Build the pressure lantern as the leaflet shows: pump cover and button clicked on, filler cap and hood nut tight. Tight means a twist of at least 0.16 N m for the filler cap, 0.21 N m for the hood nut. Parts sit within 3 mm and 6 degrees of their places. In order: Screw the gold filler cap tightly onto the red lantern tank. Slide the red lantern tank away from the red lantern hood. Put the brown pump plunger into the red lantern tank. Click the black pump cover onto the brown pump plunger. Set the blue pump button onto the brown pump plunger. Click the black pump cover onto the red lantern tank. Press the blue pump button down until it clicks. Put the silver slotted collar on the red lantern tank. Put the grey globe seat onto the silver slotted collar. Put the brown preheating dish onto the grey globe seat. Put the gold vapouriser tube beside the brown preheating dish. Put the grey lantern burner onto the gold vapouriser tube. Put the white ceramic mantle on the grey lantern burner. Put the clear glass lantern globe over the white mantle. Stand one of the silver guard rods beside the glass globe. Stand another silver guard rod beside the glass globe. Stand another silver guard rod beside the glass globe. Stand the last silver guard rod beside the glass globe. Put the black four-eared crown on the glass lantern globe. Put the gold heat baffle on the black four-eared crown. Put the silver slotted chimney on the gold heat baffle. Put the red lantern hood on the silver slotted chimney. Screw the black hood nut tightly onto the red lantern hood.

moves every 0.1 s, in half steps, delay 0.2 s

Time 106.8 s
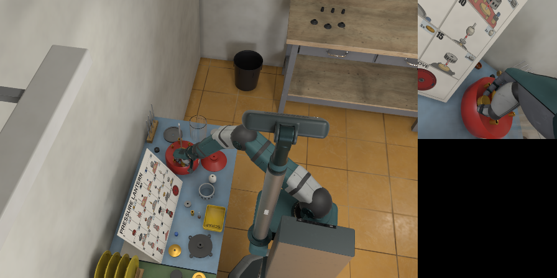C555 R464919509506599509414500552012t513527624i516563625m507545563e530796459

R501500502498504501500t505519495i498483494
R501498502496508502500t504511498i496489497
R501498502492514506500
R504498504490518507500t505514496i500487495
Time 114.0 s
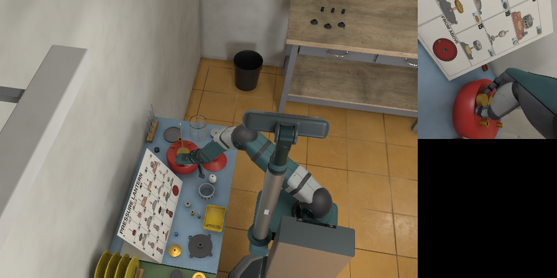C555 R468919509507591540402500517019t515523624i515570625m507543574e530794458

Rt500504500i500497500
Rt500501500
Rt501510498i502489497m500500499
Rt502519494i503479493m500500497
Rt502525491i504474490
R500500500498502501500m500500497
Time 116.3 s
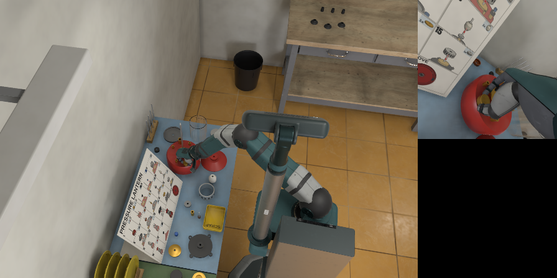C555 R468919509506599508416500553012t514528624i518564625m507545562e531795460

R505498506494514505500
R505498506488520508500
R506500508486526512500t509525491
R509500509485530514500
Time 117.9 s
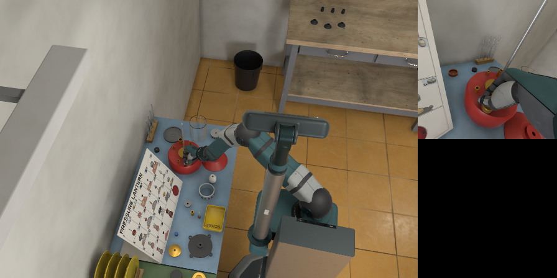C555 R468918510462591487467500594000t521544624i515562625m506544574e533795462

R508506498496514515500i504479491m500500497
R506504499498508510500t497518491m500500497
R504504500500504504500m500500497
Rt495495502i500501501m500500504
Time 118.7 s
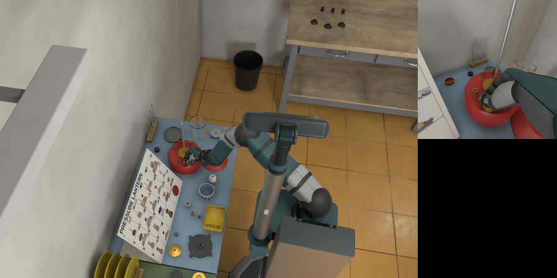C555 R469918510448585489479499598000t521548622i516557624m506544572e533796463

Rm500500497
Rt494494502i500501500m500500505
Rt495503499i502491497m500500503
Rt496512494i503482492m500500501
Rt497516492i504478490m500500497
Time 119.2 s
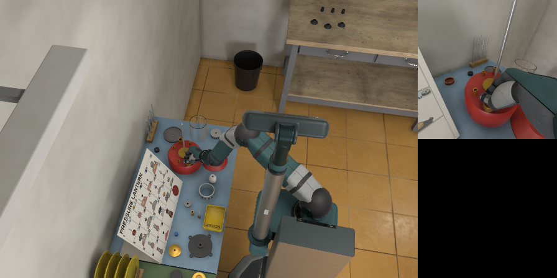C555 R469919510448585489479499598000t522549621i516556624m506544569e533796463

Rt497515492m500500498
Rt495505497i502488495
R505502497t494485503i500505500m500500502
R505500497t493474504i499517501
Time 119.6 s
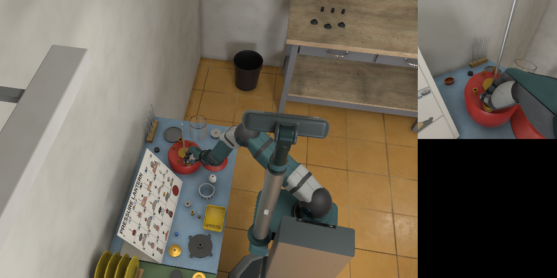C555 R469919510448585489479500598000t522550621i516556624m506544570e533796463

R505500497499500498500t494472503i499517501m500500502
R505502497500498496500t493473502m500500502
R502504499501494493500t496483500m500500502
R498502501505488487500t499495500i500502500m500500502
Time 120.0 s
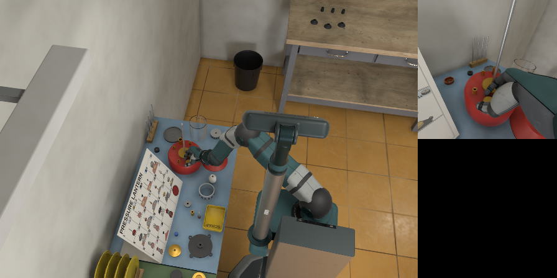C555 R469919510448585489479500598016t517526624i515571625m506544572e533796463

R498500501506482481500t500501500
R498496501506478477500
R498496501508474476500t500502500
R498498501510472475500
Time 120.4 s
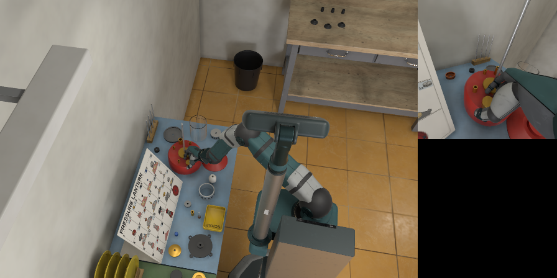C555 R470919510459590487470500595027t515517624i515574625m506544574e533796463

R500498500511472477500t500501500
R498498501512470479500
R499498498512470479500
R497498499513470480500
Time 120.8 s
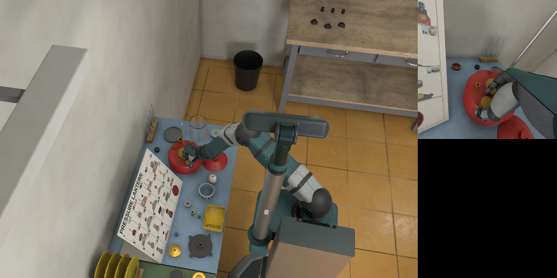C555 R470919510477597488452500588025t515519624i515574625m506544574e533794462

R499498498514470482500
R499498498516468483500
R498498496516468483500
R498500496516468483500
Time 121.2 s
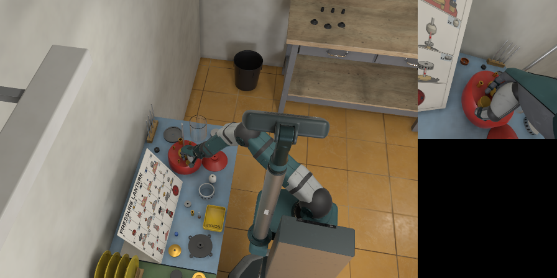C555 R470919510493600494434500575025t515519624i515574625m506544574e533794461

R500500496517468485500
R500500496518470487500
R500500496519470488500
R501500497519470488500
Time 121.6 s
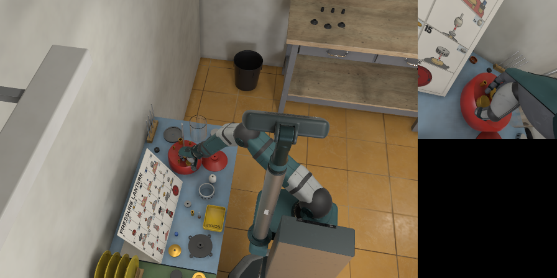C555 R471919510504600506419500558025t515519624i515574625m506544574e532794461

R503500496522470489500
R503500496522470491500
R504500494522470491500
R504502494521474492500
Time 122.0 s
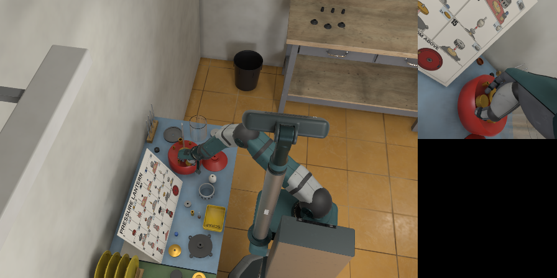C555 R471919510509597522408500539025t515519624i515574625m506544574e532793460

R503502496520478495500
R503502496514484497500
R501500497510490497500
hold
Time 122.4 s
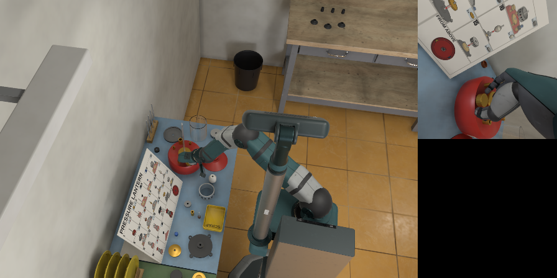C555 R471919510508593537403500522025t515519624i515574625m506544574e531793459

R500500500502498499500
hold
hold
Rt500504500i500496500
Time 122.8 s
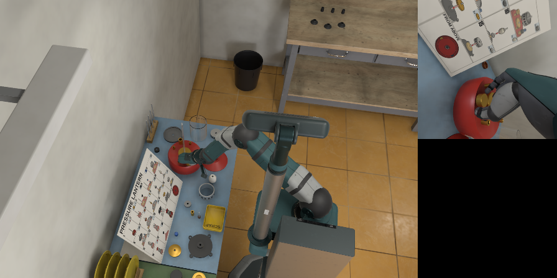C555 R471919510508591540402500519025t515519624i515574625m506544574e531793459

hold
Rt500504500i500496500
Rt500504500i500496500
Rt500504500i500496500
Rt500504500i500496500
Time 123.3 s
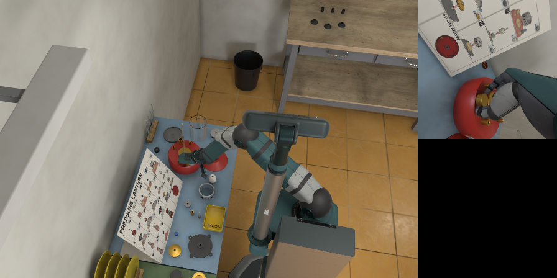C555 R471919510508591540402500519020t515523624i515571625m506544574e531793459

Rt500504500i500496500
Rt500499500i500495500
Rt500504499i500496499
Rt501514496i502487496m500500498
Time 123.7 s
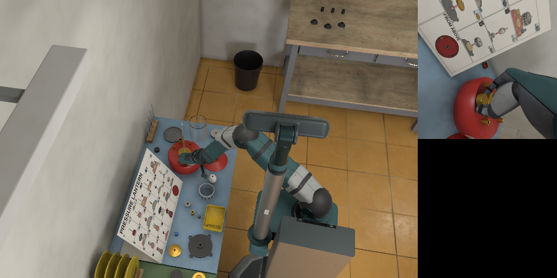C555 R471919510508591540402500519015t515525625i515567626m506544574e531793459

Rt502525492i503479492m500500497
Rt503526491i504477491m500500497
Rt503526491i504477491m500500497
R501498502498502501500m500500497
R501498502494506501500m500500497
R501498502490512503500t503525492m500500497
R501498502486516503500
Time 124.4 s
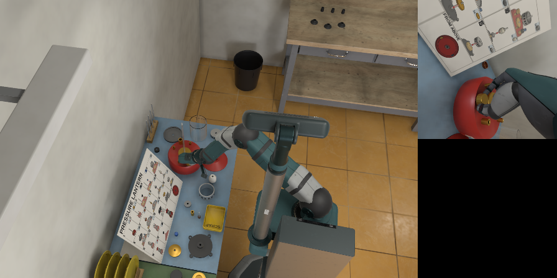C555 R472919510508592540402500520012t515528624i518565625m507544570e531793459

R499498503482522504500t504525492m500500497
R500498504479526508500
R502498504479528508500t506525491i501477491m500500497
R503498505479528508500t506522493i500480493m500501498
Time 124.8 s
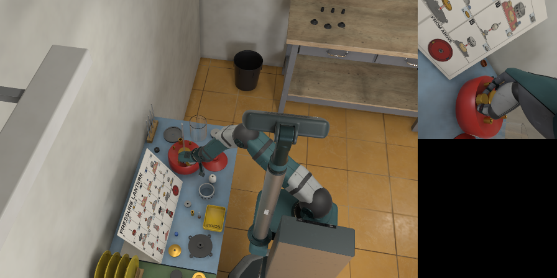C555 R471919510509595530405500530012t514528624i518565625m507544566e531793459

R503498505482526509500t506519494i499483494m500501498
R503498505487522509500t507522493i501481493
R503498505490516507500t507524492i503478492
R504498503493510504500t508526491
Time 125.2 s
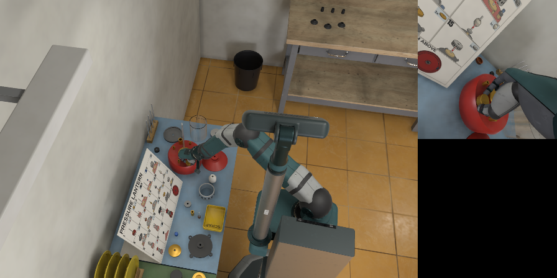C555 R471919510508599514412500548012t513528624i516565625m507545563e532793460

hold
hold
hold
hold
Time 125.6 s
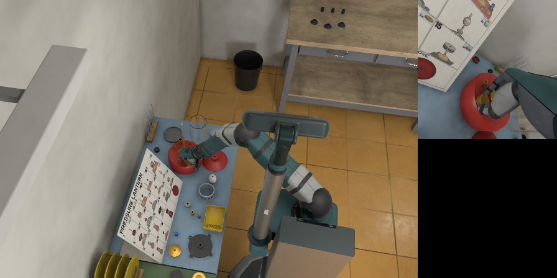C555 R471919510506599509416500555012t513528624i516565625m507545563e532793460

R504498503500502500500
R504498504
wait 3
R504498503498504501500t509526491
R504498504496508502500
R504498504492514506500
R506498504489520510500
R507498505486526512500
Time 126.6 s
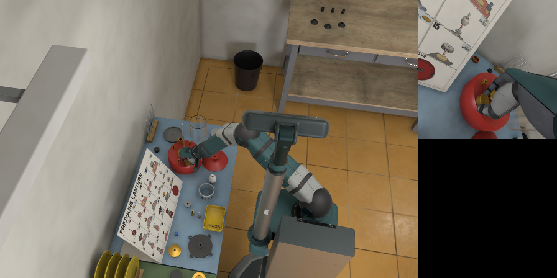C555 R471919510505600508417500556012t513528624i516565625m507545563e532793461

R507500505484530512500
R507500505485530514500t511526491
R509500505486530516500
R506500504486530518500
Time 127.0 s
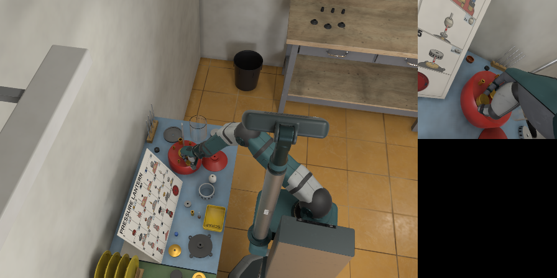C555 R471919510498600498428500569012t512528624i516565625m507545563e533793461

R505500502486530518500
R505500502487530520500
R508500503487530520500
R508502503488530521500
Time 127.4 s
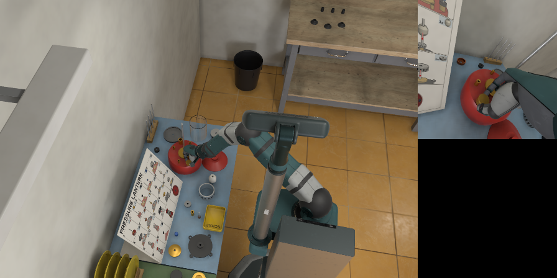C555 R472919511485598491443500582012t514528624i516565625m507545563e534793462

R511502504488530521500
R513502503489528523500
R513502503492526524500t500521492i503477491
R514504502493524521500t496519494i504476491
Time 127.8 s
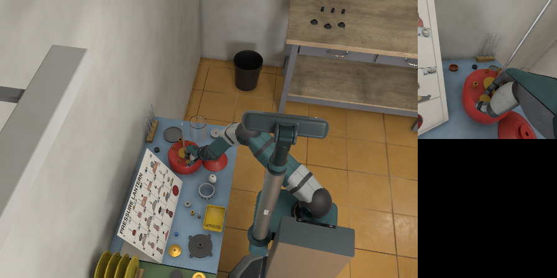C555 R471919510469594487461500592009t522531624i516565625m507545563e534794463

R515506499494520519500t492511496
R512502496496514515500i503482493
R509502496498508510500
Rt493505498i501481492
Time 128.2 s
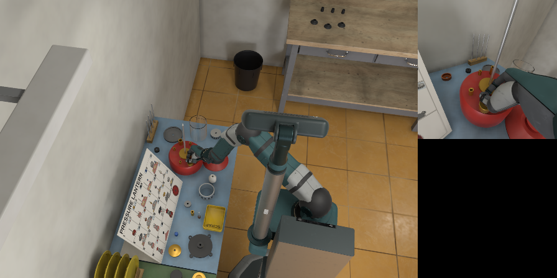C555 R472919512452587489477500597000t525550617i519556623m507545563e534795464

Rt494507498
R506504495i503481491
Ri503480491
R508504494t495508497i504479491
hold
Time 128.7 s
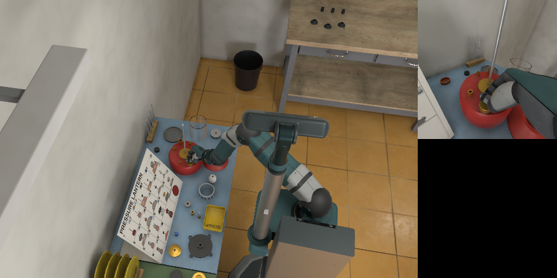C555 R472918512447585490481499598000t523550618i517555624m507545563e534796464

Ri504478490
Rt495509496
hold
Ri504477489
hold
Rt491480506i498508501m500499508
R506504495t492470506i499521501
R506502495t492470505i499521500
Rt490466504i499513500
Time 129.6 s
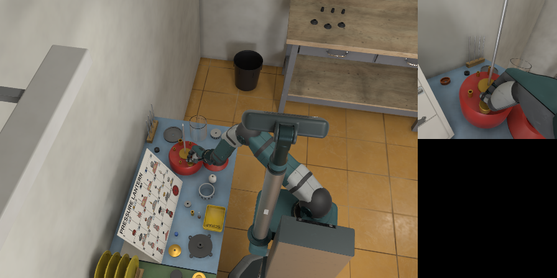C555 R472918512447585490481499598000t523551619i516556625m507544564e534795464

R506506495t488470502i500503500m500500504
R502506499500496496500t489478500
R501502502503494492500t497496500
R500500500505488487500t502507500
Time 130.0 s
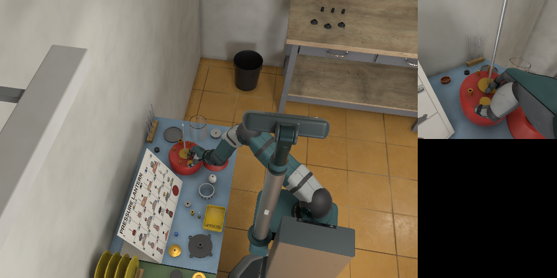C555 R473919511448585490481500598027t515517624i515575625m507544571e534795464

R498498501505482482500t504510500
R496498500506478477500t503507500
R496498500507474474500
R496496500510472475500
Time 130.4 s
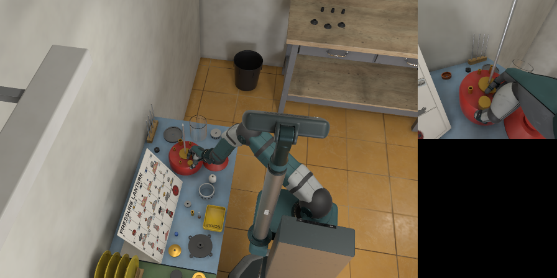C555 R473919511456589488474500596028t514516624i515574625m507544574e534794464

R496496497511470477500i499502500
R496498497511470477500
R498500496512470479500i500501500
R498500496513470480500i500499500
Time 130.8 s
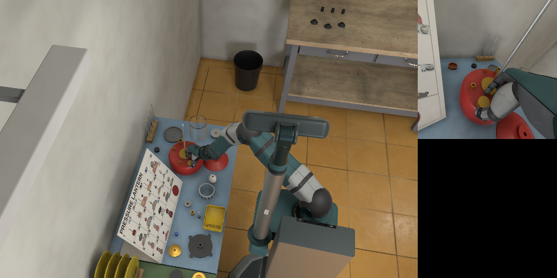C555 R473919511475596488455499590025t515519624i515574625m507544574e534793463

R498498496514468482500i500499500
R498498496515468481500
R498498496516468483500
R498500496515468486500
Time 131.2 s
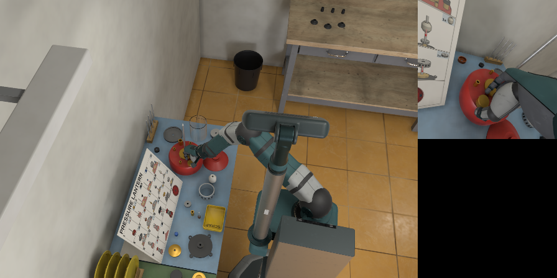C555 R473919510491599493437500578025t515519624i515574625m507544574e534793462

R498500496517468485500
R498500496518468487500
R500500496519470488500
R499500494519470488500
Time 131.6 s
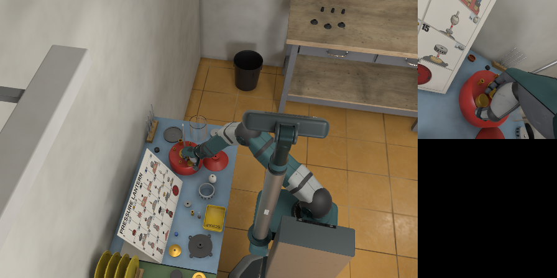C555 R473919510503600504421500561025t515519624i515574625m507544574e533792461

R501500493519470488500
R501500493522470489500
R502500495522470491500
R502500495521472494500
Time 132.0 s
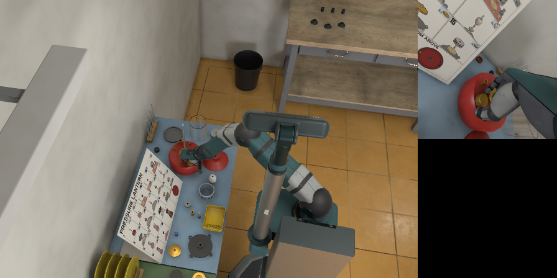C555 R474919510509598519410500543025t515519624i515574625m507544574e532792460

R502500495520476495500
R503502496513484496500
R502500499510490497500
R502500499
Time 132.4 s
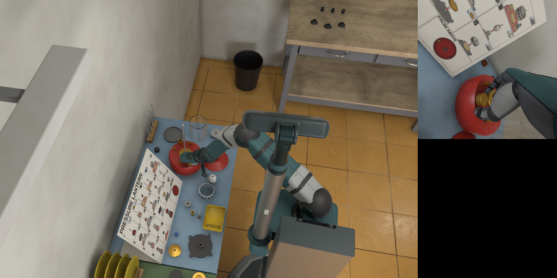C555 R474919509509593536403500524025t515519624i515574625m507544574e532792459

hold
hold
hold
hold
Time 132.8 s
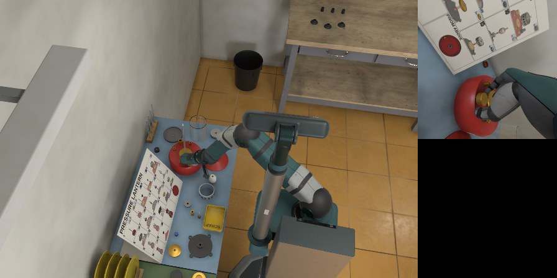C555 R474919509508591540402500520025t515519624i515574625m507544574e532792459

R499502498500500500500
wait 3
Rt500504500i500495500
hold
Rt500504500i500495500
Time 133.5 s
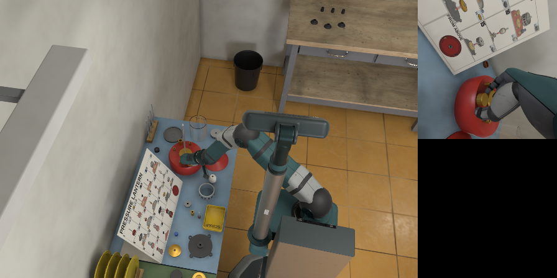C555 R474919509508591540402500520025t515519624i515574625m507544574e531792459

Rt500504500i500495500
Ri500495500
Rt500503500i500499500
R500500500t500504500
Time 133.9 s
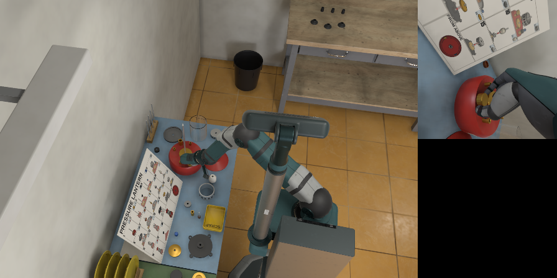C555 R474919509508591540402500520017t515524624i515569626m507544574e531792459

hold
Rt500504500
Rt500507498i501489497m500500499
Rt501516495i503480494m500500497
Rt502524491i504473490
R500498500498502501500i504475491m500500497
R500498500496504502500t502524492m500500497
